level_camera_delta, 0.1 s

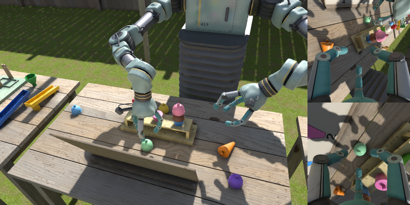R -81 647 567, -4 98 -17, 23 18 96, 62, tips 0 -38 146, 34 20 147, -34 20 147. L 208 572 572, -71 70 10, -69 -72 10, 63, tips 0 39 146, 34 -20 147, -34 -20 147. Base. Camera 732, -5 66 75, 100 8 0

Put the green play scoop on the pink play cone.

R499513499i500500500m500500500 L500500500500500500499t500500500i500500500m500500500 B500500500
